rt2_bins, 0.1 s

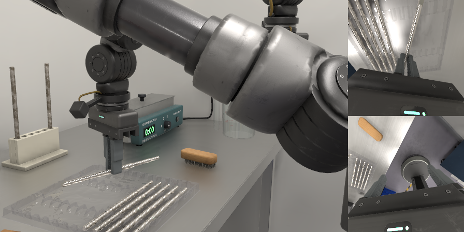R 450 82 206, 0 0 -100, 0 -100 0, 110. L 481 430 60, 2 0 -100, 92 39 2, 9. Camera -277 568 337, 92 -32 -22, -33 -94 1

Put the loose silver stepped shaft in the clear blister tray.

0 128 128 128 128 128 128 0 121 130 126 127 128 142 254
